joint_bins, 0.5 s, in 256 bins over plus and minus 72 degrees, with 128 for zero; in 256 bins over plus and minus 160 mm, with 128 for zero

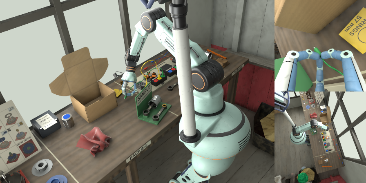R joints 6 48 93 -141 -56 -145, 477 78 39, -19 53 -82, 29 -77 -57, 5, tips 0 -11 130, 10 4 132, -8 3 132. Torso joints 300. Base. Camera -510 840 947, 62 -53 -58, -70 -70 -11

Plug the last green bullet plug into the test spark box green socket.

128 127 128 128 127 129 0 128 129 128 128 128 128 129 128 128 128 128 128 128
